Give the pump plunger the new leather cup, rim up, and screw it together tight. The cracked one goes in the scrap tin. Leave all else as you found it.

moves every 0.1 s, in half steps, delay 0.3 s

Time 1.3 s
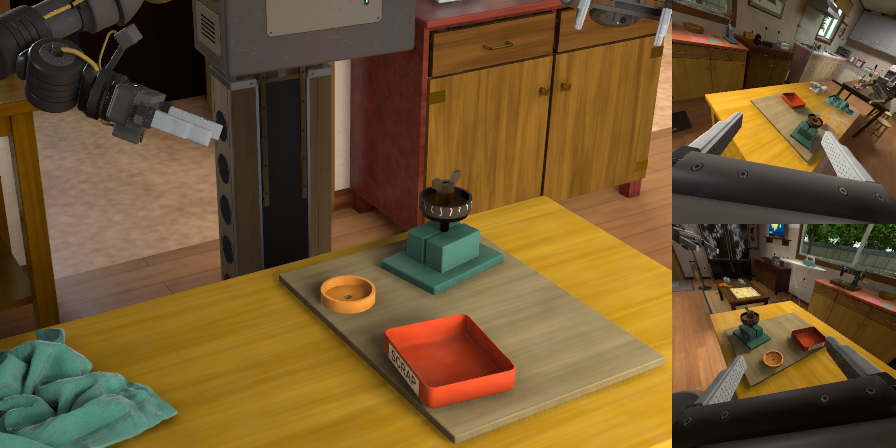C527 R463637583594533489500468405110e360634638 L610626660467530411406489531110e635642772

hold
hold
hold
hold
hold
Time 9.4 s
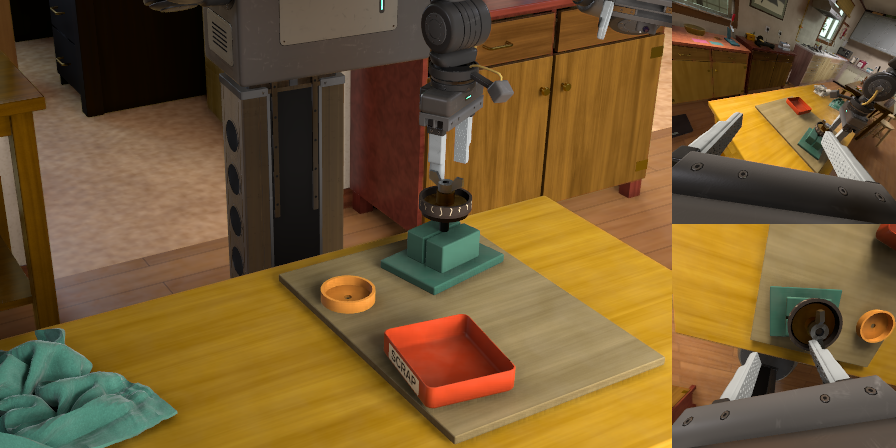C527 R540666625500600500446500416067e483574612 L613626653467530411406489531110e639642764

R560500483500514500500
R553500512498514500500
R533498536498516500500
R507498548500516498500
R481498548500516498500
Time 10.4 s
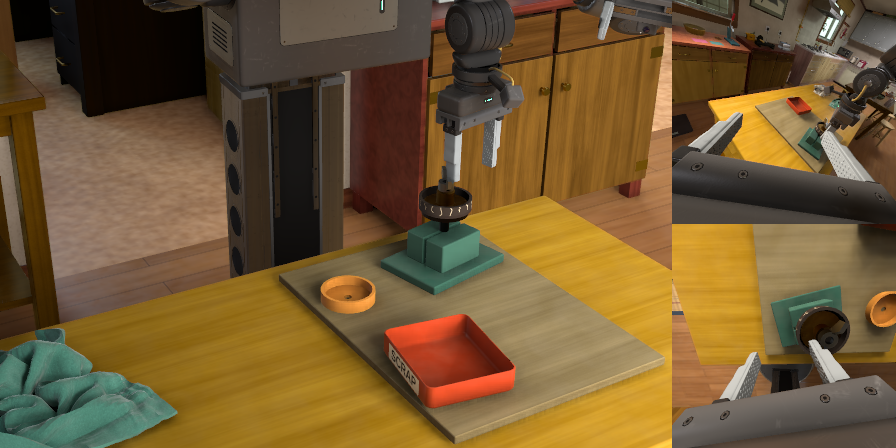C527 R546666624500600499423500436068e487578613 L613626653467530411406489531110e639642764

R521500439498516502500
R545500457500514500500
R555500479500516500500e547506532
R549500511500516500500e545496536
R533500535498514500500e532490531
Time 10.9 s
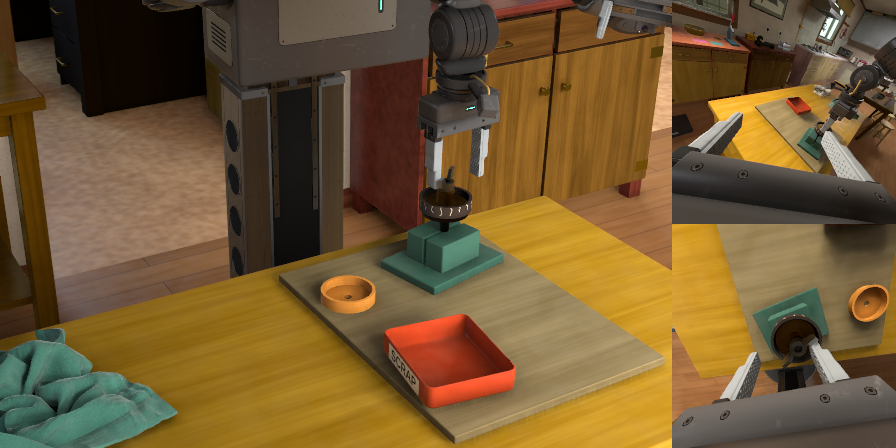C527 R544665614499600500415500448068e487579612 L613626653467530411406489531110e639642764

R509498549498514498500e506488511
R485498552500516498500e489492494
R464498535502516500500
R452500513502516500500
R456500480500516500500
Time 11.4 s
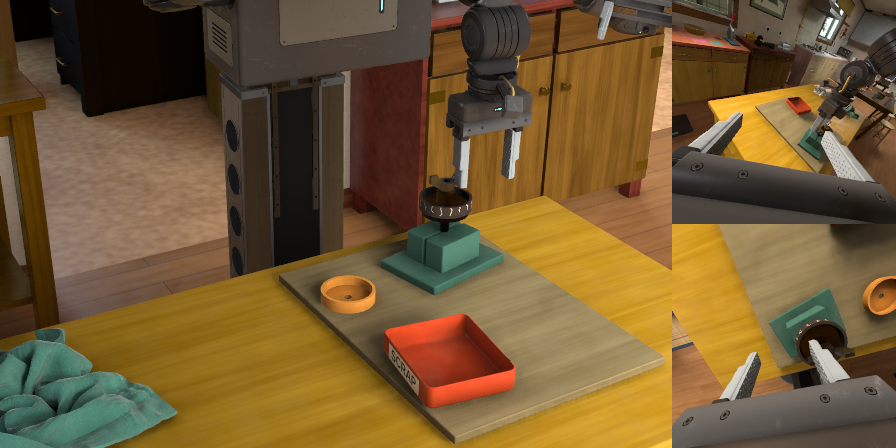C527 R552665619500600500408499460068e492578617 L613626653467530411406489531110e639642764

R467500455500516500500
R489500441500516502500
R514500434500516500500
R538500452500516500500
R549500477500516500500
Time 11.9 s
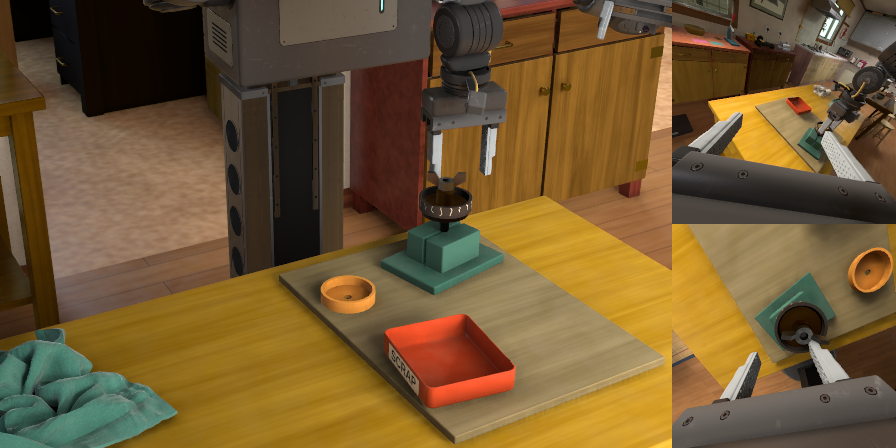C527 R543665617500600500404500473068e484578612 L613626653467530411406489531110e639642764

R547498512498514500500e543498535
R535498534498514498500e532488531
R513498548500514498500e508488513
R487498551500516500500
R466498535500516500500
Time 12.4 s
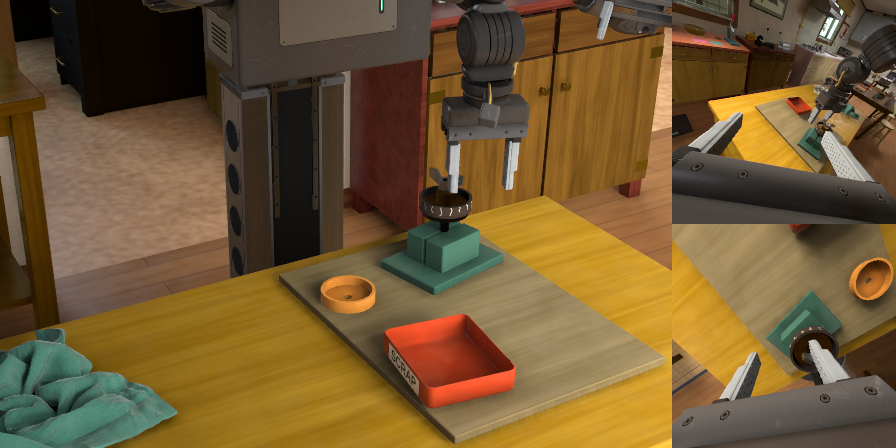C527 R552665610499600500401499488068e493579618 L613626653467530411406489531110e639642764

R454500515500516500500
R457500490502514500500
R467500478502510500500
R480500481
hold
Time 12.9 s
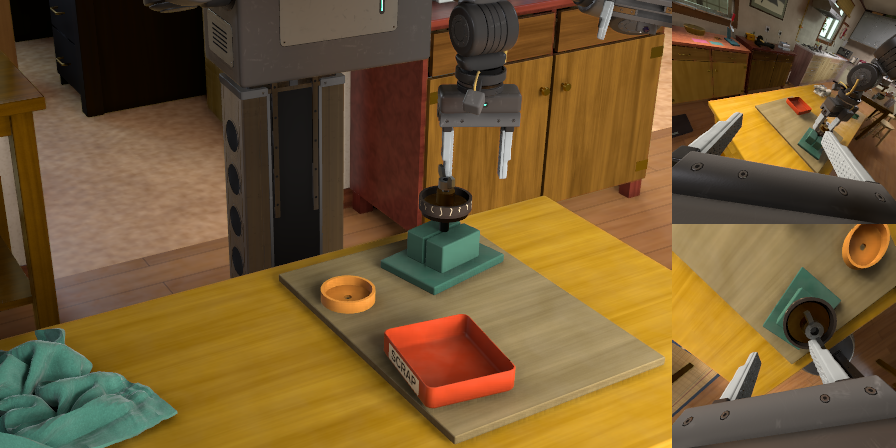C527 R547665619500600500400500501067e487578613 L613626653467530411406489531110e639642764

hold
hold
R484500503e490484500
R469500506e477474496
R470498491500502500500
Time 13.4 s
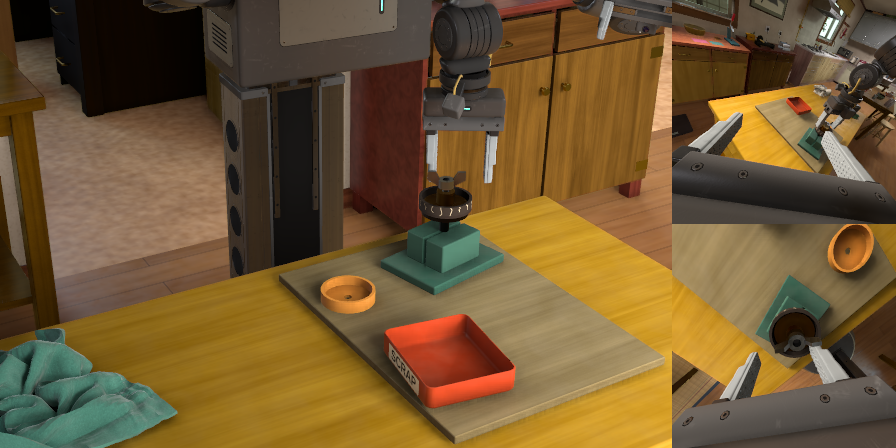C527 R544665616500600500400500505068e484578612 L613626653467530411406489531110e639642764

R485498476500504500500
R496500478
hold
R500500500
R498498500500500500460
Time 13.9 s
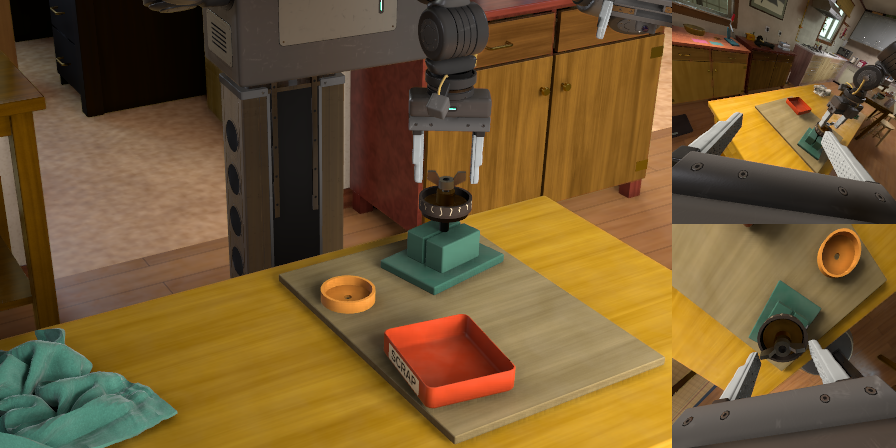C527 R539665613500600500400500506068e480575610 L613626653467530411406489531110e639642764

R498498500500500500460
R500500500500500500460
R500500500500500500460
R500500500500500500460
R500500500500500500490
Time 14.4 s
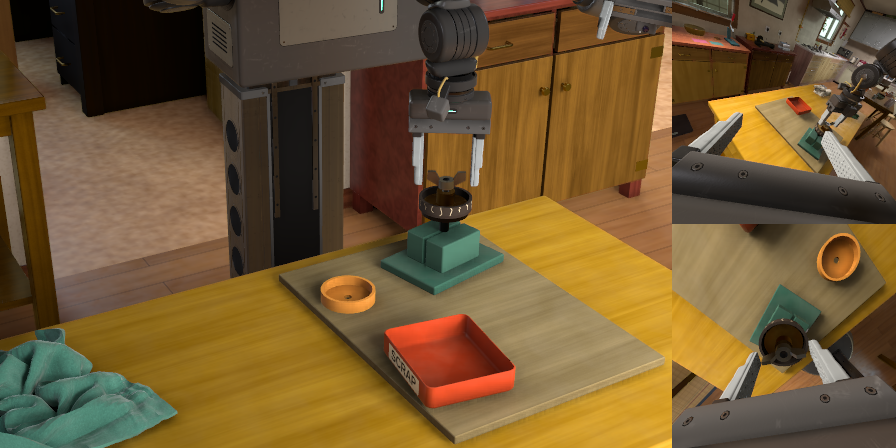C527 R539665613500600500400500506059e480575610 L613626653467530411406489531110e639642764

R500500500500492500490
R500498500500454500490
R500498500500414500500
R500496500500392500500
R500494500500386500500e504468520
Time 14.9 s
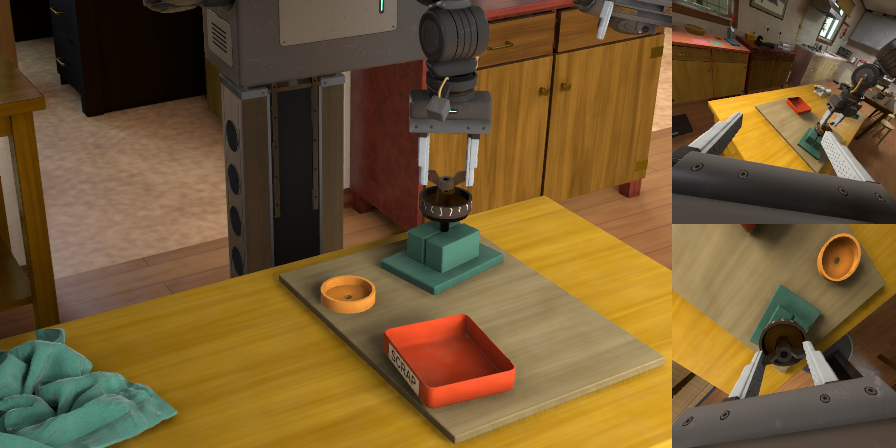C527 R539665613500600500400500501053e480574611 L613626653467530411406489531110e639642764

R500494500500384498500
R500492500500392498500
R500494500500432500500
hold
hold
